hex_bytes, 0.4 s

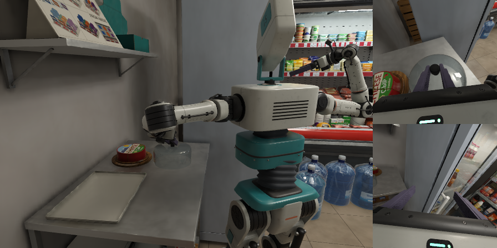R 632 31 1307, -58 36 73, 72 -19 67, 128. L -77 393 1130, 30 58 76, 93 0 -36, 31. Base. Camera 525, 0 25 97, 100 1 0

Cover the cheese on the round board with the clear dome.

800800800800800800000A3959C64690380673DFFA800800800
